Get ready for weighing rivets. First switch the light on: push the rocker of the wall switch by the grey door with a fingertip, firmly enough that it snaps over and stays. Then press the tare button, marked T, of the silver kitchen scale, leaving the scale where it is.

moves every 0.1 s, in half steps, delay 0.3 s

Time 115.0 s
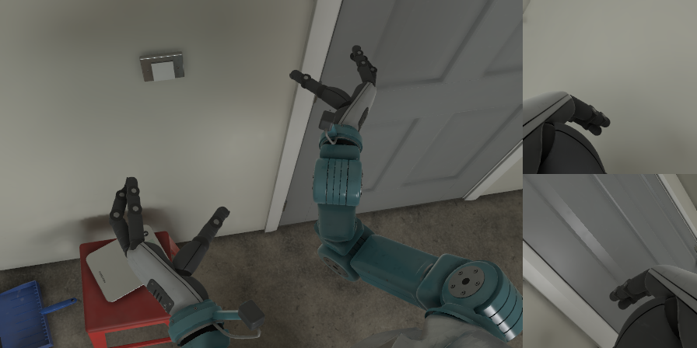C566 R544708388453518586588509546096t515488623i521606624m504606625e561769328 L488678316518519597596519479096t515512623i521394624m504394625e460717226

hold
Rt507504501i500503499m500501500
Rt537527501i501509496m500509499
Rt557557487i503525486m500522495
Rt549581466i505530479m500538483
Rt509586453i504527478m500535479
Rt486561464
Rt481532479i501505494
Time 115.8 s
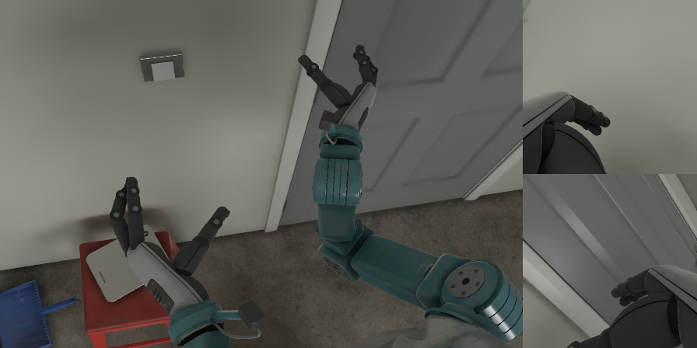C566 R544708388453518586588509546088t553513623i522616620m504617624e561769328 L488678316518519597596519479096t515512623i521394624m504394625e460717226

Rt490510493i499500500m500500499
Rt495495505i493478517m500474518
Rt493479513i490444525m500427518
Rt483465512i494423518m501402483
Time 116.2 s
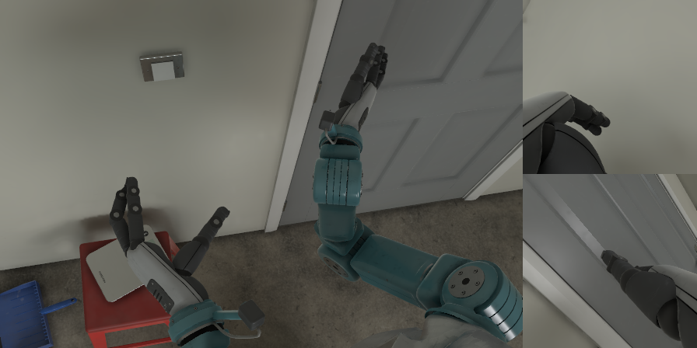C566 R544708388453518586588509546033t566597578i526639603m504651604e561769328 L488678316518519597596519479096t515512623i521394624m504394625e460717226

Rt471456502i498439505m502425453
Rt472464494i501469498m501468456
Ri500491498
Rt492491496i500497499m501499494
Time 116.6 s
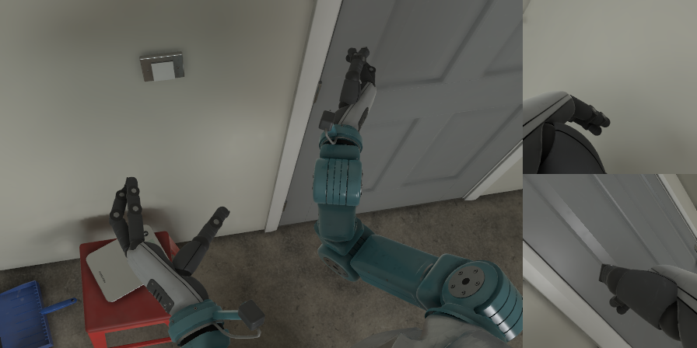C566 R544708388453518586588509546000t554588586i517599626m504597625e561769328 L488678316518519597596519479096t515512623i521394624m504394625e460717226

Rt497497498i500496499
R500502500t498498499i500496499 L500502500e502508504
R500510500t498498499i500497499e500510500 L500510500e508530514
R500520500e498520501 L500520500e514550522
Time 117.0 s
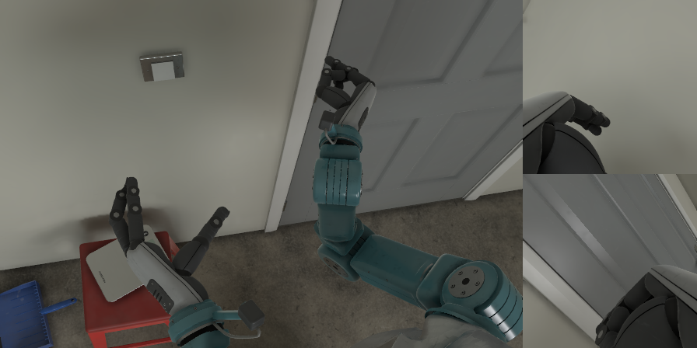C566 R544708388453518586588509546000t525547583i517554626m506544576e561769328 L488678316518519597596519479096t515512623i521394624m504394625e460717226

R500528500t499499499e498528501 L501528502e516562525
R498536501e498536501 L498536501e515568524
R498546501e502544499 L498546501e516574521
R500554500e504552495 L500554500e518580520
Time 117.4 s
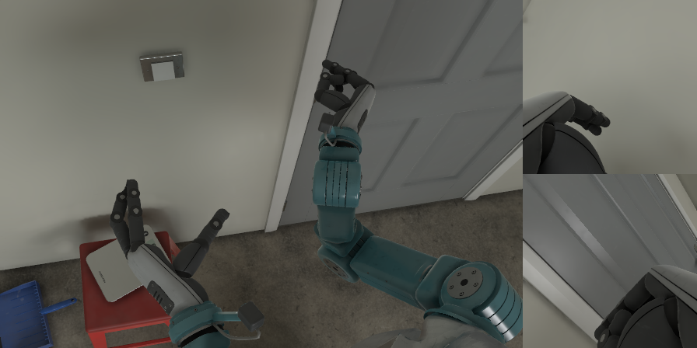C566 R544710388453518586588509546000t522545581i517548625m506544575e562771328 L488679315517519597596519479096t515512623i521394624m504394625e461723228

R500550500e503550496 L500550500e515574519
R500544500e498544501 L501544502e512562518
R500542500e497542504 L500540500e509556516
R500542500e497542504 L500542500e509556516
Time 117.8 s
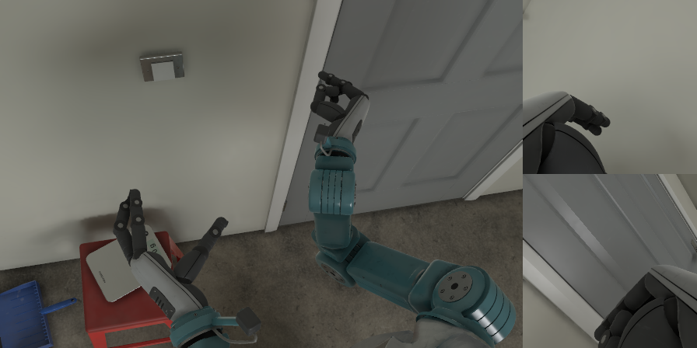C566 R544718388453518586588509546000t521544580i517548625m506544575e562780328 L488688316518519597596519479096t515512623i521394624m504394625e464738233

R500544500e496544502 L498544501e510558515
R500544500e496544502 L498546501e510558515
R498542501e495542503 L500544500e509554516
R498542501e495544503 L500542500e509554516
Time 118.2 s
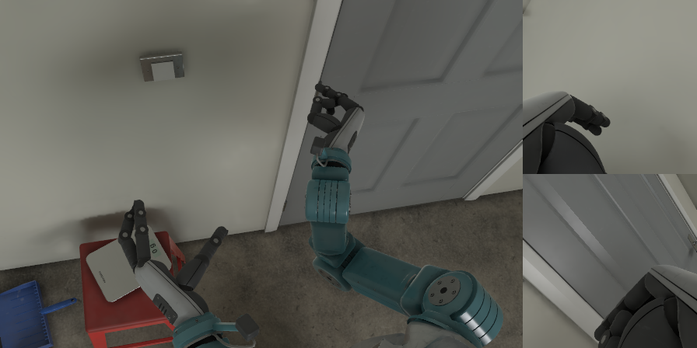C566 R544729388453518586588509546000t521544580i517548625m506544575e562790328 L488699316518519597596519479096t515512623i521394624m504394625e467751236

R500542500e496544505 L500542500e509552516
R500544500e496544505 L500544500e509554516
R500544500e497546504 L501544502e509554516
R501542502e495544503 L500542500e509552516
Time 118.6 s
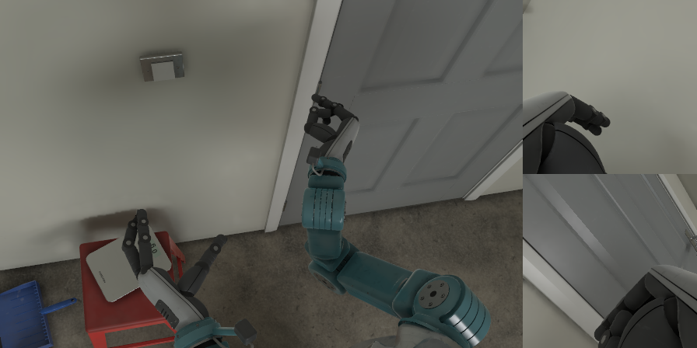C566 R544739389453518586588509546000t521544580i517548625m506544575e561799328 L488708316518519597596519479096t515512623i521394624m504394625e469763239

R501542502e495542503 L500542500e509552516
R500544500e495544503 L500544500e509554516
R500544500e494544506 L498544501e510552518
R500544500e494544506 L498544501e511554519
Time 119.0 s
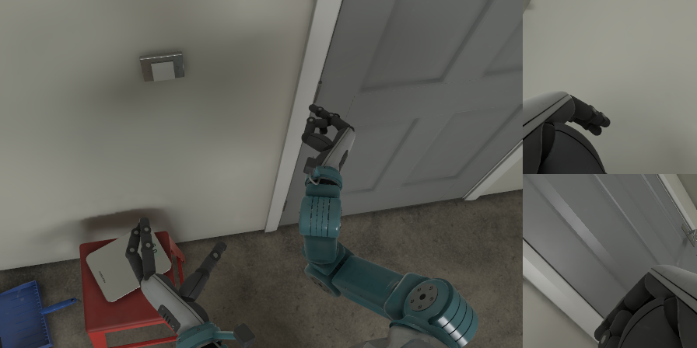C566 R544748389453518586588509546000t521544580i517548625m506544575e560808329 L488717316518519597596519479096t515512623i521394624m504394625e470775242

R500542500e492544507 L500542500e511552519
R500544500e494544506 L502544499e512552521
R500544500e492544507 L500544500e513552520
R500542500e492544507 L501542502e514552522
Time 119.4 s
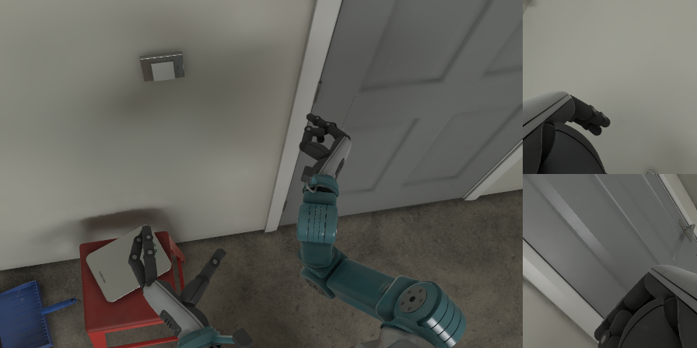C566 R544757389453518586588509546000t521544580i517548625m506544575e559818330 L487727316518519597596519479096t515512623i521394624m504394625e472786246

R500540500e490540508 L500540500e518550524
R498534501e486536512 L502534499e517546527
R496526502e482528517 L502526499e518538529
R496518502499502498500e488518511 L502516499e521526525
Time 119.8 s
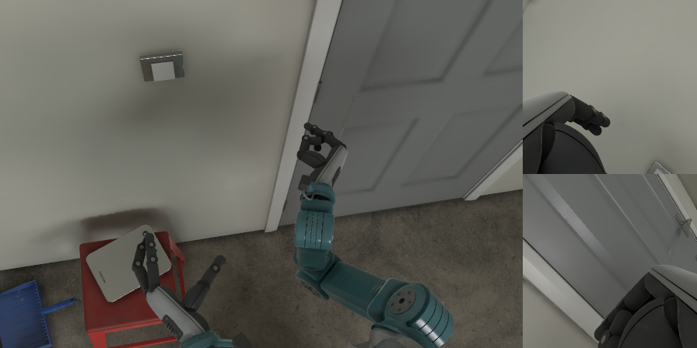C566 R544766389453518586588509546000t521544580i517548625m506544575e558828331 L488736316518519597596519479096t515512623i521394624m504394625e475798250

Re496508502 Le522516515
R502502499500500500500
hold
R498504501
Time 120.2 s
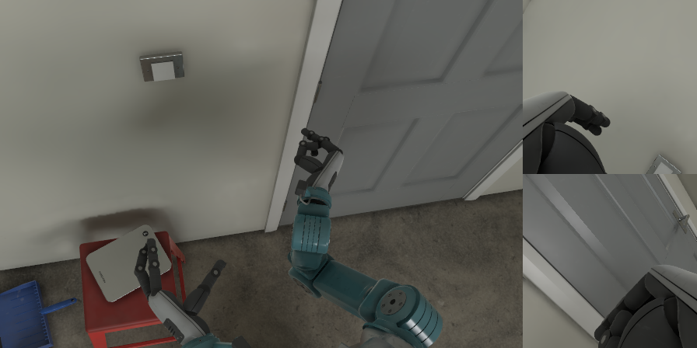C566 R543772389453518587588509546000t521544580i517548625m506544575e555834334 L488741316518519597596519479096t515512623i521394624m504394625e479806256

hold
hold
R483500502502500492500
R464500506506502483500
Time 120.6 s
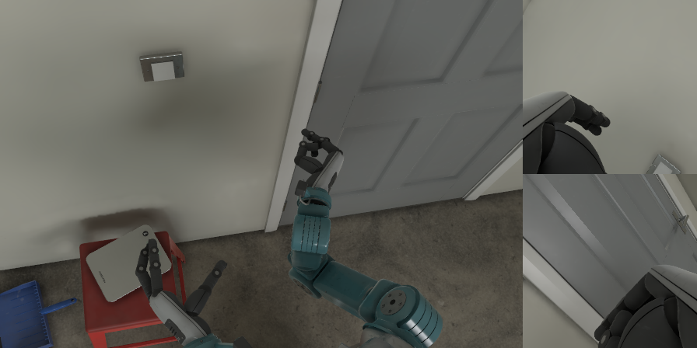C566 R543772389453518587588509546000t521544580i517548625m506544575e555834334 L488741316518519597596519479096t515512623i521394624m504394625e481806257

R446500509509502475500
R435500511511502471500
R429500512514502467500e505496513
R427500513513502465500e502492517
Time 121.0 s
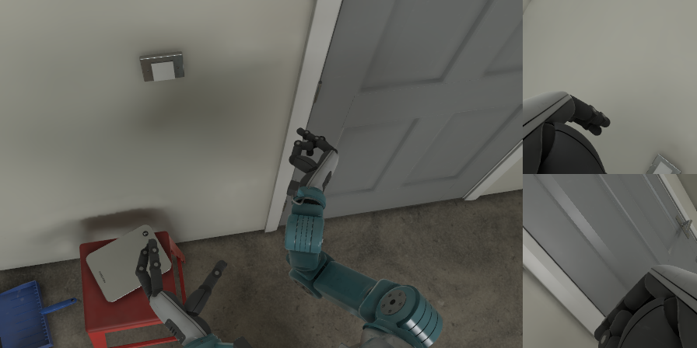C566 R540772390455519587589503545000t521544580i517548625m506544575e555834334 L488741316518519597596519479096t515512623i521394624m504394625e481806256

R427500513513500465500e497490515
R429500512513500465500e493488513
R429500512513502465500e491486512
R429500512511502466500e486482512
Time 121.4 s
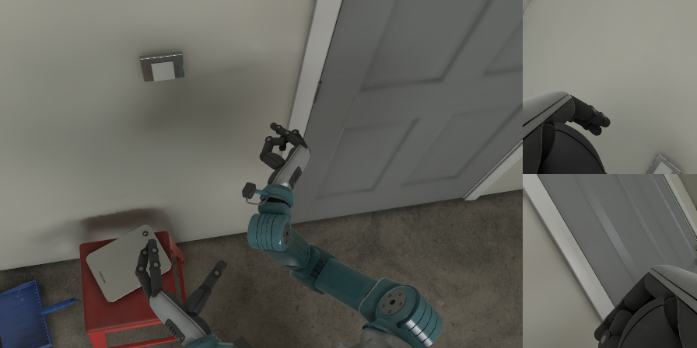C566 R528772392461521589588482543000t521544580i517548625m506544575e555833336 L488742316518519597596519479096t515512623i521394624m504394625e481806257

R428500510512500468500
R428500510514500467500
R427500513513500465500
R427500513513502465500
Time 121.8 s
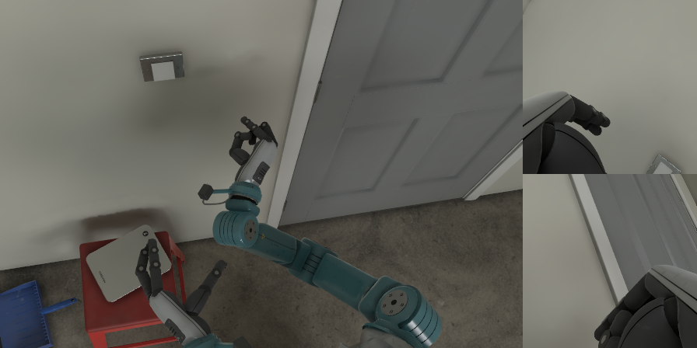C566 R511772395469522592580453538000t521544580i517548625m506544575e553830338 L488741316518519597596519479096t515512623i521394624m504394625e481806257

R428502510511502466500
R428502510511500466500e481466520
R429500512513500465500e485458527
R433500514512500468500e481462520
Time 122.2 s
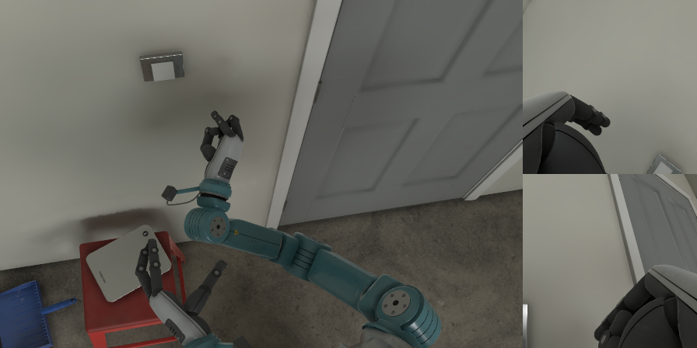C566 R496772398476521595566432532000t521544580i517548625m506544575e549825340 L488742316517519597596519479096t515512623i521394624m504394625e481806257

R443500509511500474500
R457502505507500480500
R477500504
R494500501 L502500499
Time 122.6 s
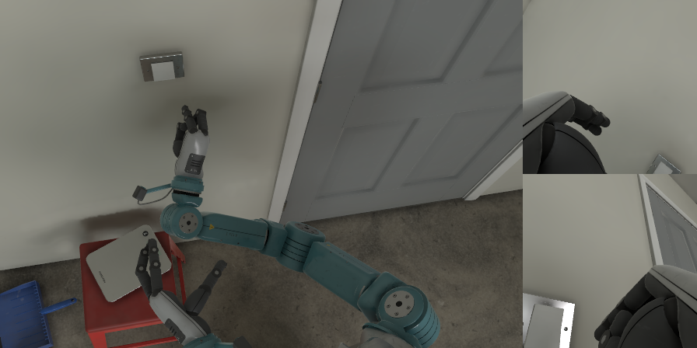C566 R483772400481518597550417525000t521544580i517548625m506544575e544817344 L488741316518519597596519479096t515512623i521394624m504394625e481806257

hold
hold
hold
R495502523
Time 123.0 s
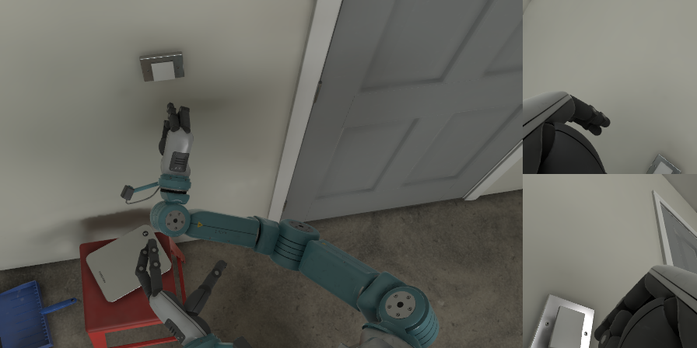C566 R475772402484516597540411521000t521544580i517548625m506544575e541815344 L488741316518519597596519479096t515512623i521394624m504394625e481806257

R489502550
R486502565
R485502563
R489502550
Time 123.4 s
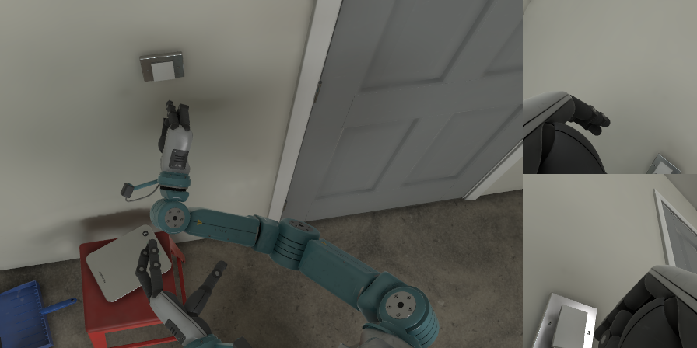C566 R475772405484516597540411521000t521544580i517548625m506544575e541814344 L488742315518519597596519479096t515512623i521394624m504394625e481806257

R492502534
R494500526
R495500523i500499500
R496502518
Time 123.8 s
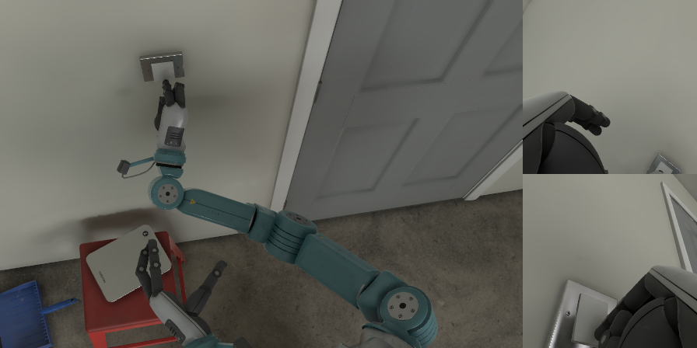C566 R472773416484516597540411521000t521544580i517548625m506544575e539808346 L488742315518519597596519479096t515512623i521394624m504394625e481806257

R497504515499500498500i499503501
hold
R496506514i499507502
Rt500501500i499508503
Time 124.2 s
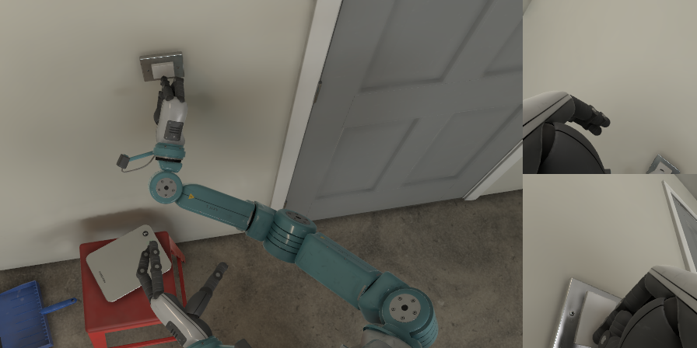C566 R472772419484515597540411521000t521544580i518543623m506544575e538806346 L489741315518519597596519479096t515512623i521394624m504394625e481806257

R498506501
R504506477i499509503
R509512450497494495500i499507502
R511524425492484486500i500501500
R506548428487476480500i500498499
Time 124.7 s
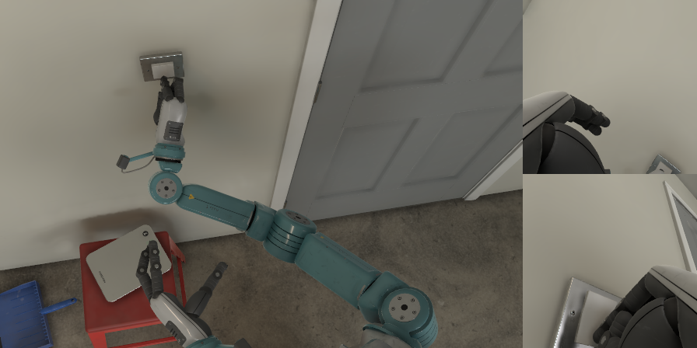C566 R472772418484516597540411521000t521543581i518544623m506544575e538806346 L488741315518519597596519479096t515512623i521394624m504394625e481807257

R494572448486474478500e551554497
R487586468486474478500e548544501
R485590476486474478500i500502501e546538500
R482592480486472478500i500502501e542534497
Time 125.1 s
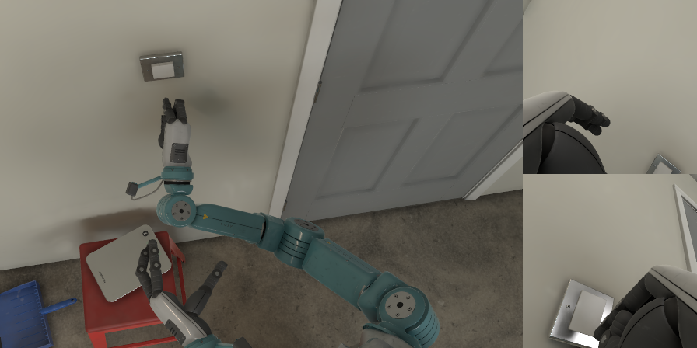C566 R473778405475523594529409530000t521544580i518547624m506544575e545818345 L488741315518519597596519479096t515512623i521394624m504394625e481806257

R481592483487472480500e540526498
R481594483487474480500e538522499
R481594483486474478500e535518501
R480594481486474478500e531514503
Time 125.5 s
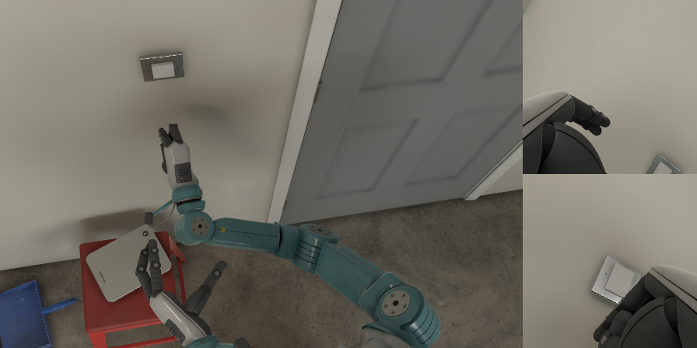C566 R469798399463537585507410543000t521544580i518547624m506544575e555826345 L488742315518519597596519479096t515512623i521394624m504394625e481806257

R481592483486474478500
R481590483486472478500
R479592482486472478500
R479592482486474478500
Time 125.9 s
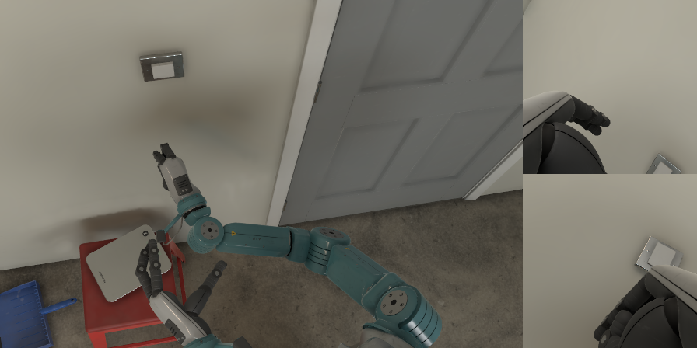C566 R464818395454552572485415551000t521544580i518548625m506544575e562830345 L488742315518519597596519479096t515512623i521394624m504394625e481807257

R480592484484474479500
R480592484484472479500e504490511
R480592484486472478500e496486514
R480592484486474478500e487486509
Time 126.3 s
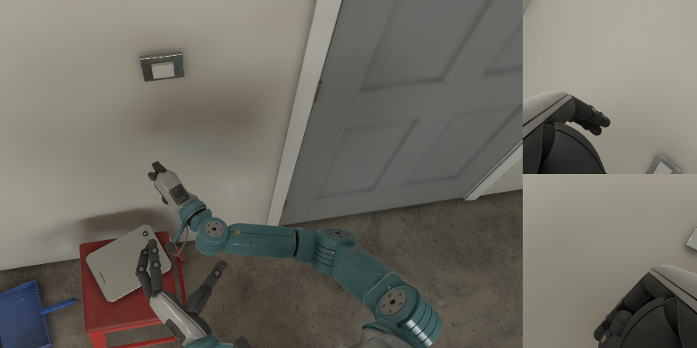C566 R460838391451566557462425554000t521544580i518548625m506544575e566831345 L488742315518519597596519479096t515512623i521394624m504394625e481807257

R477592483486474478500
R480582484487476480500
R484564488490480485500
R489540492492488490500
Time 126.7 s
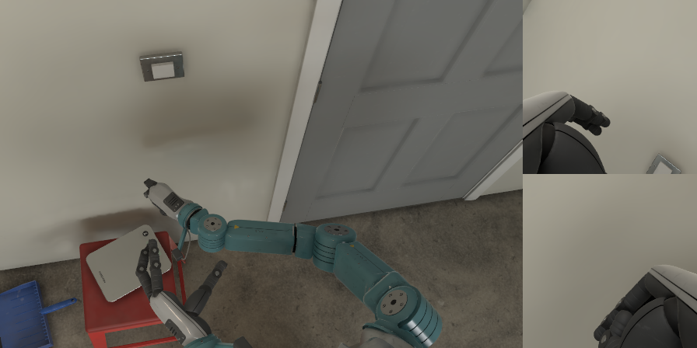C566 R456858387453579540441438552000t521544580i518548625m506544575e565829347 L488742315518519597596519479096t515512623i521394624m504394625e481807257

R495518496
R499504498499498498500
hold
hold
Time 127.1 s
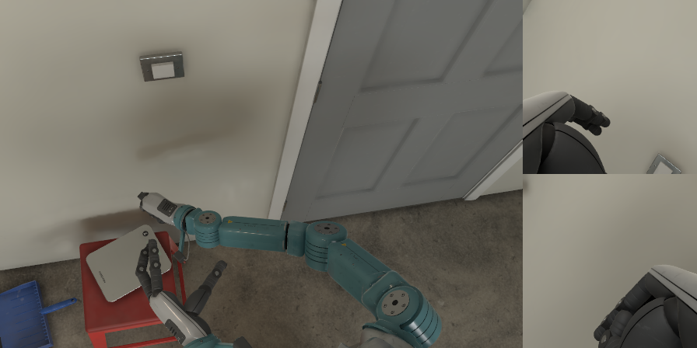C566 R452872384457586528428449547000t521544580i518548625m506544575e560827347 L488742315518519597596519479096t515512623i521394624m504394625e481807257

hold
R500506500e500506504 L498508501e501508502
R500518500e500518504 L498518501e498518505
R500532500e501534506 L496530502e497530506
R500542500e501544506 L496540502e494538510
